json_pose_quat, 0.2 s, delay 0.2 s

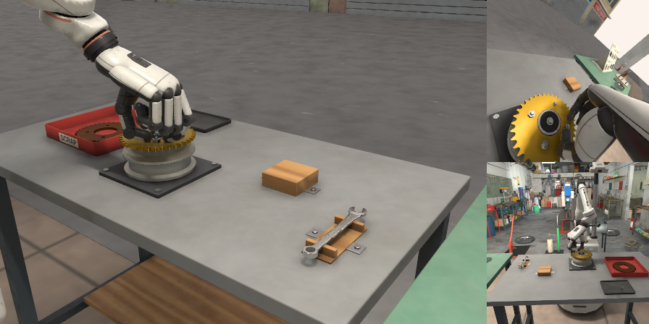R 531 -27 80, -1 0 -100, 58 -81 -1, 9, tips 24 46 155, 25 88 156, 9 63 101, -14 59 91, -31 57 81. Base. Camera 18 -751 409, 66 64 -39, 69 -73 -1
{"arm": {"position": [0.531, -0.027, 0.080], "rotation": [0.002, -0.952, -0.306, 0.005], "gripper": 0.009, "thumb": [0.024, 0.046, 0.155], "index": [0.025, 0.088, 0.156], "middle": [0.009, 0.063, 0.101], "ring": [-0.014, 0.059, 0.091], "little": [-0.031, 0.057, 0.081]}, "base": [0.000, 0.000, 0.000]}

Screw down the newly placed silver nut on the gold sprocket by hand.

{"arm": {"position": [0.532, -0.028, 0.082], "rotation": [0.001, -0.847, -0.531, 0.000], "gripper": 0.008, "index": [0.025, 0.087, 0.156], "middle": [0.009, 0.062, 0.105], "ring": [-0.014, 0.058, 0.094], "little": [-0.031, 0.056, 0.084]}}
